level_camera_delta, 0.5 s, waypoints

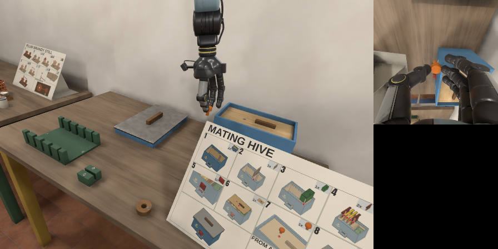R 116 290 695, 18 98 -5, 46 -4 89, 22, tips 0 -23 176, 30 29 178, 0 23 180, -30 29 178. Base. Camera 514, 6 49 87, 99 -11 0

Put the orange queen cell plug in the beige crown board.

R640486530501501500485t500510496i500501500m500484494r500500500 B500500500
